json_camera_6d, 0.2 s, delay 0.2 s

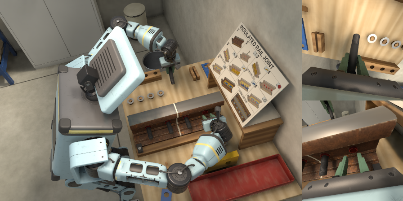R 297 85 1393, -12 -28 95, 97 -26 5, 29. L 115 -178 1593, 8 51 86, -96 26 -7, 23. Base. Camera 1316, -12 -60 -79
{"right": {"position": [0.297, 0.085, 1.393], "rotation": [-0.231, -0.927, -0.297, 0.965, -0.256, 0.048], "gripper": 0.029}, "left": {"position": [0.115, -0.178, 1.593], "rotation": [0.258, 0.821, -0.509, -0.963, 0.262, -0.067], "gripper": 0.023}, "base": [0.000, 0.000, 0.000]}

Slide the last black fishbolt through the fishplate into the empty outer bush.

{"right": {"position": [0.296, 0.086, 1.393], "rotation": [-0.231, -0.926, -0.297, 0.965, -0.256, 0.048], "gripper": 0.029}, "left": {"position": [0.178, -0.132, 1.559], "rotation": [0.199, 0.538, -0.819, -0.964, 0.259, -0.064], "gripper": 0.009}, "base": [0.000, 0.000, 0.000]}
